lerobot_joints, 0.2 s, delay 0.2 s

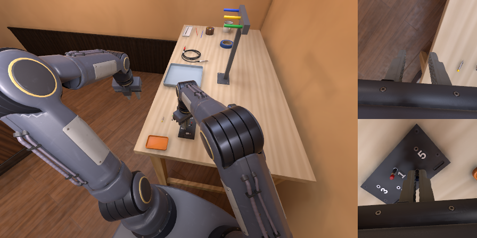R joints -61 67 -29 67 14 66 153, 439 180 35, 0 0 -100, -90 43 0, 5. L joints 33 8 10 99 -25 51 -168, 428 448 132, 24 12 -96, 44 -90 0, 36. Torso joints 419. Camera 41 34 626, 56 26 -79, 41 -91 0
{"right_j1.pos": -60.8, "right_j2.pos": 66.6, "right_j3.pos": -29.2, "right_j4.pos": 66.7, "right_j5.pos": 13.7, "right_j6.pos": 65.5, "right_j7.pos": 152.6, "right_grip.pos": 5, "left_j1.pos": 33.0, "left_j2.pos": 8.1, "left_j3.pos": 9.6, "left_j4.pos": 99.1, "left_j5.pos": -25.3, "left_j6.pos": 51.0, "left_j7.pos": -167.7, "left_grip.pos": 32, "t1.pos": 419.1}

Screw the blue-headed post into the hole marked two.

{"right_j1.pos": -61.3, "right_j2.pos": 67.0, "right_j3.pos": -30.4, "right_j4.pos": 66.7, "right_j5.pos": 15.0, "right_j6.pos": 65.7, "right_j7.pos": 157.8, "right_grip.pos": 15, "left_j1.pos": 33.0, "left_j2.pos": 8.1, "left_j3.pos": 9.6, "left_j4.pos": 99.2, "left_j5.pos": -25.3, "left_j6.pos": 50.9, "left_j7.pos": -167.8, "left_grip.pos": 32, "t1.pos": 419.1}
